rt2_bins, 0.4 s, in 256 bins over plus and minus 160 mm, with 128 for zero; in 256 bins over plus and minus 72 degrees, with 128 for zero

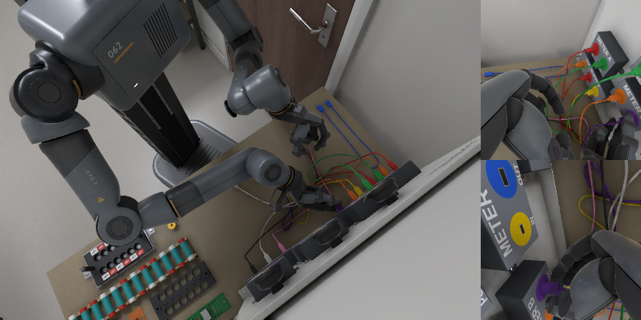R 661 -13 149, 93 36 -8, -5 -9 -99, 24, tips 17 26 124, 25 67 125, 6 67 124, -13 40 67. L 542 50 221, 46 -51 -73, -33 -86 39, 13, tips 17 -26 108, 26 -66 109, 6 -44 75, -13 -40 66. Base. Camera 586 -229 911, -25 23 -94, 82 56 -8

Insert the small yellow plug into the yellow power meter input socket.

0 98 116 130 128 127 129 191 128 128 128 128 128 128 128 128 128 128 128 128 128 128 128 128 128 128 221 128 128 128 128 128 128 128 128 128 128 128 128 128 128 128
